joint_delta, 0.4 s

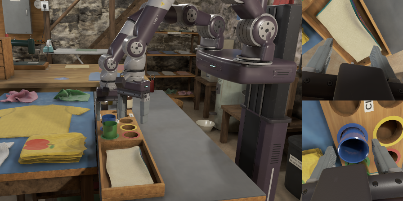R joints -18 74 2 66 0 37 108, 548 -33 92, 0 0 -100, -100 -1 0, 72. L joints 4 37 30 82 0 31 -139, 484 219 180, 0 0 -100, -70 71 0, 75. Torso joints 840. Base. Camera 615 1071 486, -21 -94 -28, -98 21 3

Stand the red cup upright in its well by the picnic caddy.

R507430503550500518447500 L492498499501500502508500 B500500500
